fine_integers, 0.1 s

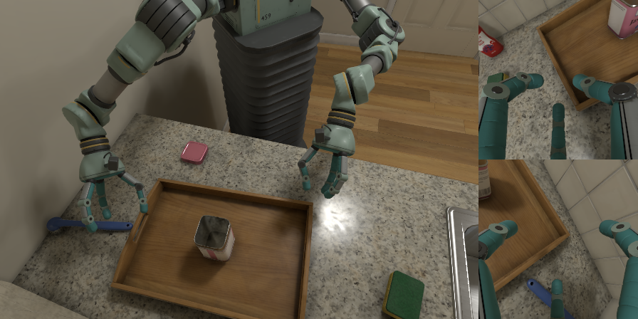R 506 -670 167, 77 -17 -62, -13 -99 11, 114, tips 0 -64 147, 56 32 147, -59 32 146. L 667 -215 154, 52 -60 -61, -69 -72 11, 44, tips 0 30 147, 26 -15 146, -27 -15 147. Camera 878 -477 730, -54 19 -82, 44 89 -8
50586,-66981,16682,26940,-1017,12865,11397,0,-6383,14685,5595,3205,14653,-5869,3159,14639,66704,-21492,15370,23403,-8680,10783,4436,0,2985,14674,2622,-1463,14631,-2674,-1501,14672

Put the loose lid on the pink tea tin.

47678,-63086,17867,27195,1998,13286,11292,0,-6444,14606,5560,3194,14657,-5616,3214,14686,66607,-21481,15845,23431,-8713,10717,4404,0,3055,14667,2682,-1465,14638,-2678,-1521,14659
